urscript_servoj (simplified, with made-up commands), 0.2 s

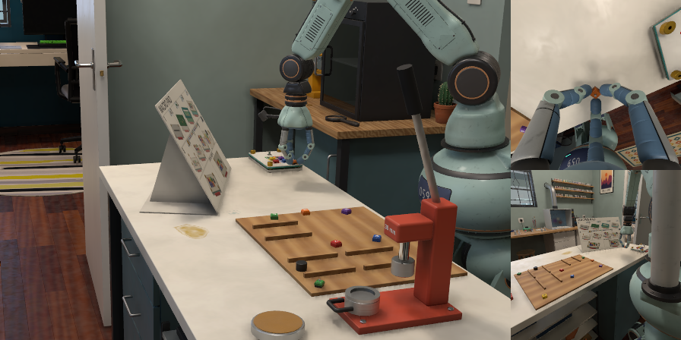R joints 40 31 114 10 30 104, 331 -287 75, 0 1 -100, -89 -46 -1, 15, tips 0 -16 147, 14 7 147, -13 8 147. Torso joints 285. Base. Camera 1094 1587 590, -32 -91 -26, -95 32 2
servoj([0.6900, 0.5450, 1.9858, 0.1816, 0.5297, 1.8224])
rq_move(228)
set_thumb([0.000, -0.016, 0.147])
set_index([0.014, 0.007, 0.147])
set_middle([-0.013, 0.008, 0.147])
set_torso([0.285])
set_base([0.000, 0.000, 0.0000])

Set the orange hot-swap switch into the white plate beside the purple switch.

servoj([0.7950, 0.6058, 1.8646, 0.1568, 0.5943, 1.8179])
rq_move(254)
set_thumb([0.000, -0.013, 0.146])
set_index([0.010, 0.006, 0.145])
set_middle([-0.010, 0.006, 0.145])
set_base([0.000, 0.000, 0.0001])
